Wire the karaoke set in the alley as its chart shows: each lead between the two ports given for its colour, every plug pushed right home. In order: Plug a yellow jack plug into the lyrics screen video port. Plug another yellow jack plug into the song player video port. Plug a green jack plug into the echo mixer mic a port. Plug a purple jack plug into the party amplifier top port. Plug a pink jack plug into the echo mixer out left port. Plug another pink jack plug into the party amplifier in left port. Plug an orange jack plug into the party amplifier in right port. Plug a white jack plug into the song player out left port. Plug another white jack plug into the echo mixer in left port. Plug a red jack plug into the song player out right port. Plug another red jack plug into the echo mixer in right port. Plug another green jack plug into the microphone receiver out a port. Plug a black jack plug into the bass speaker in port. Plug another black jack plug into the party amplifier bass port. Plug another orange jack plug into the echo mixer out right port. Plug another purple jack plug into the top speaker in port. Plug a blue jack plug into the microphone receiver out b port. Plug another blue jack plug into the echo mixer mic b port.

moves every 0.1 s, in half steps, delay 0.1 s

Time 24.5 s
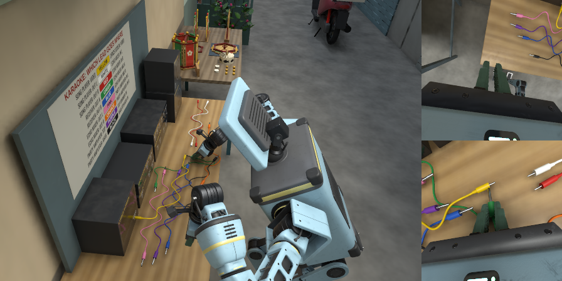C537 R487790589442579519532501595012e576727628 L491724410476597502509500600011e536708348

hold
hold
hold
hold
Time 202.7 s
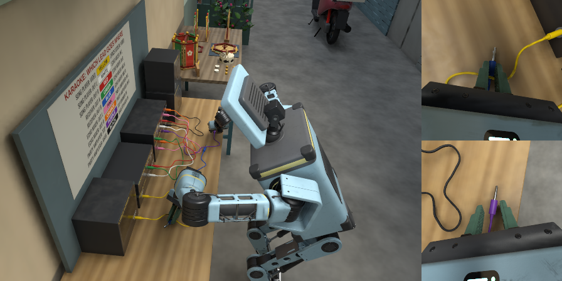C537 R516791652482579559596500529033e588727660 L468789481462579452422500562012e496716436

R500504500499498498467
hold
hold
hold
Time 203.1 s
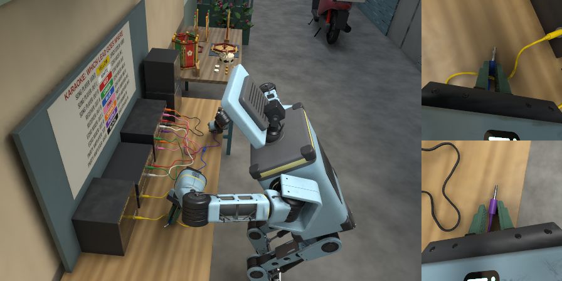C537 R516791652483579559596499529013e588727660 L468789481462579452422500562012e496716436

hold
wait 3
R498474507
R498446517
R500450546501492502500
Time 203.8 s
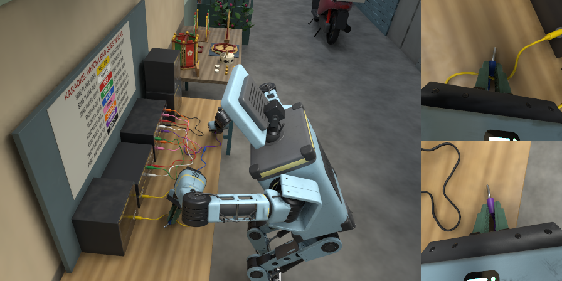C537 R515787653482579558596500529012e591726660 L468789481462579452422500562012e496716436

R500472576501482502500
R498486595500476500500
R497490601500476500500
R496486596501476502500e548502493
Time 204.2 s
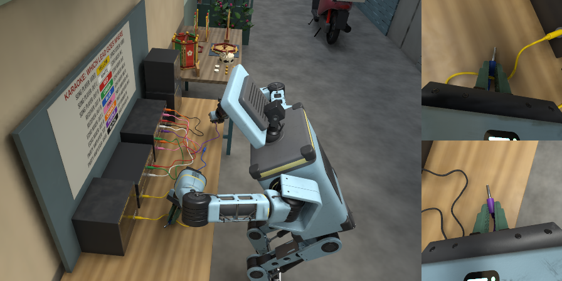C537 R515781671475579555591499542012e604725659 L468789481462579452422500562012e496716436

R494482590501476502500e537504492
R488476583501472502500e521502494
R482468575501468502500
R476458564500466500500
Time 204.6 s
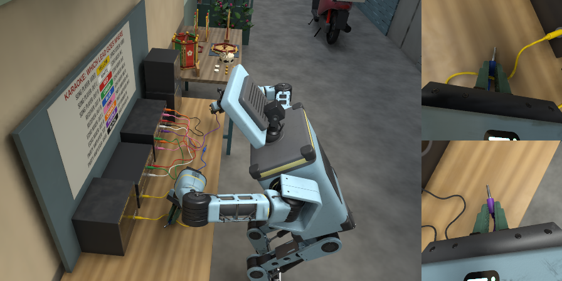C537 R513777690464579549580500559012e610725658 L468789481462579452422500562012e496716436

R473452556502464499500
R470450549503464500500
R468448540501464502500
R463444524500464500500
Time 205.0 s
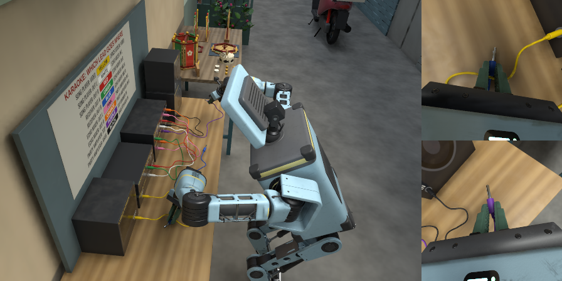C537 R507767701453579539564500577012e608724659 L468789481462579452422500562012e496716436

R459440506502464499500
R452436484502468499500
R449434466501470502500
R446436453501470502500
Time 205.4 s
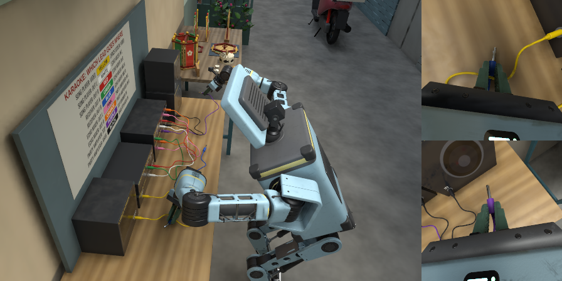C537 R498754702445579526542500591012e599723660 L468789481462579452422500562012e496716436

R447438448500470500500
R450448448500474500500
R454460450500480500500
R458472452500486500500
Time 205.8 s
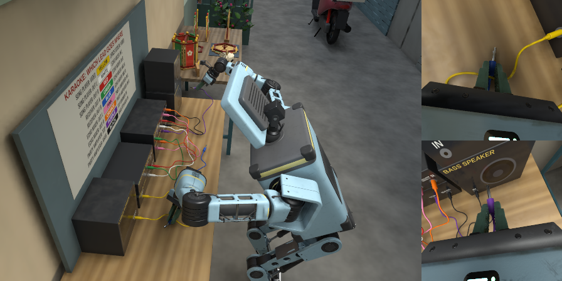C537 R485740690440579512519500598012e587721660 L468789481462579452422500562012e496716436

R460482452500488500500
R462488454501490502500
R467492457501492502500
R480496475500494500500
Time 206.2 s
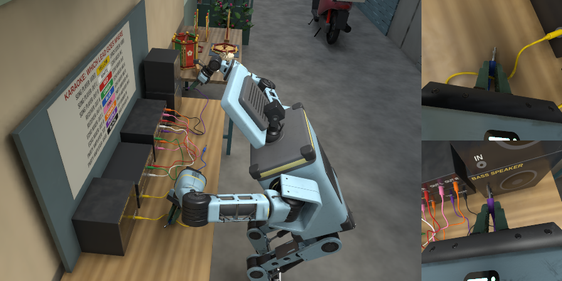C537 R477736679439579507510499599012e581720660 L468789481462579452422500562012e496716436

hold
R500500500
hold
R498500501
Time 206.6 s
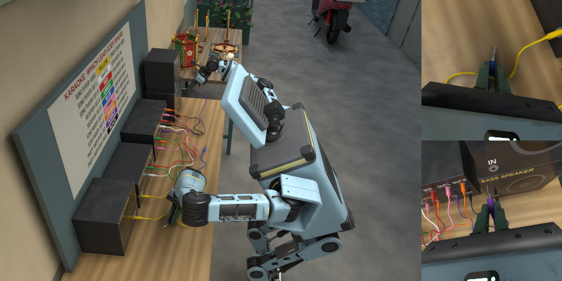C537 R475736677439579506509500600012e580720660 L468789481462579452422500562012e496716436

R490500513e492492499 Le498500501
R481500525e484492495
R478500524500500503500e475492497
R478502517
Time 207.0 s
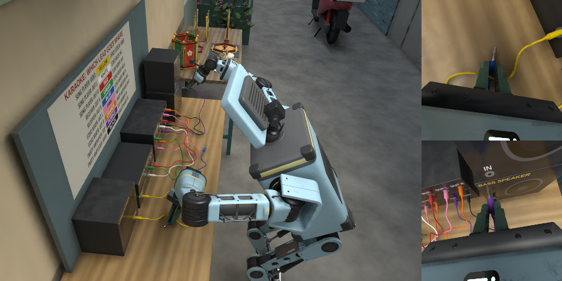C537 R472736681438578505508500600012e576719659 L468789481462579452422500562012e496716436

R479498509
R480498503
R481500502
R484500502
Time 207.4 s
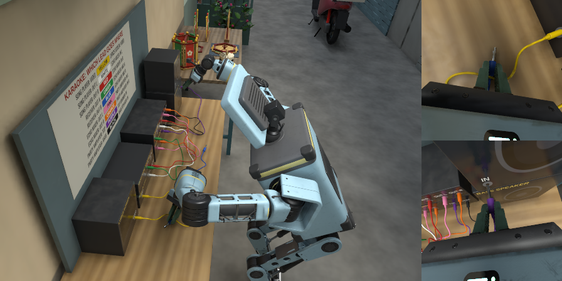C537 R467736683438578505509500600012e571718658 L468789481462579452422500562012e496716436

R491500502
hold
hold
R488500501
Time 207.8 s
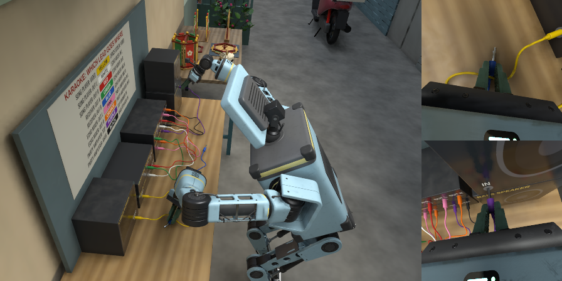C537 R466736683438578506509500600012e570718658 L468789481462579452422500562012e496716436

R478500502
R474500502
R472500504
R470500503
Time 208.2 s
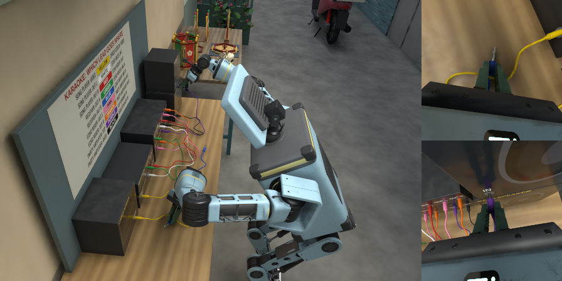C537 R463736683439579505508500600012e565717656 L468789481461579452422499562012e496716436

R465500504
R472500504
hold
hold
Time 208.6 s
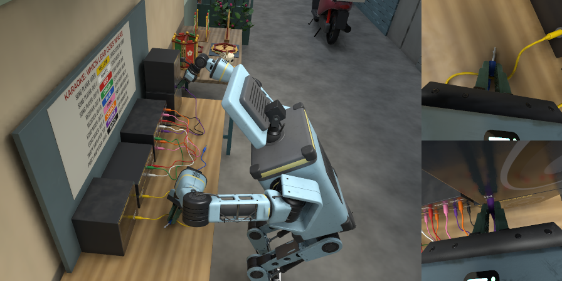C537 R460736683440579505509500600012e562716655 L468789481461579452422499562012e496716436

hold
R491500502
R498500501502500506514
R500498500
hold
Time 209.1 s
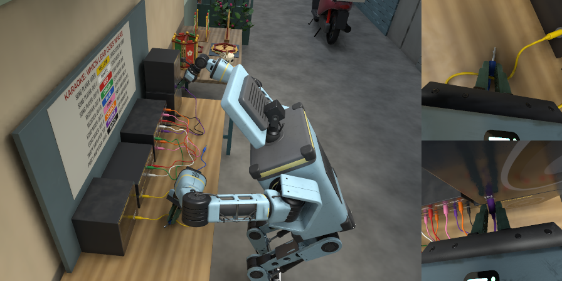C537 R460736683438578505508500600026e563717656 L468789481462579452422500562012e496716436

hold
R503496500 L501496494
R519478498 L506484472
R541460494500502500504 L518472448500498500500
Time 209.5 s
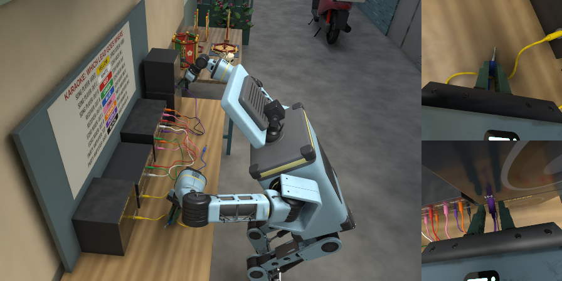C537 R462734683438578505508500600026e565717656 L468788479462579452422500562012e497715433

R562458485499506498500 L538472445500496500500
R574468478500510497500 L558478458499494498500e512484460
R582482472500512497500 L570486469499494498500e512484476
R587492466499516498500 L574490475500494500500
